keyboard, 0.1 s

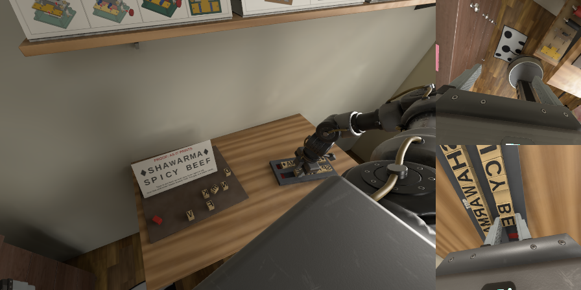R 365 701 486, -2 99 11, 17 11 -98, 29. L -483 540 9, 0 100 0, 82 0 57, 110. Base. Head -35 47. Camera 744, 0 73 68, 100 0 0

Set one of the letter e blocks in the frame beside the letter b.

R> d1 f2 w1 k1 x8
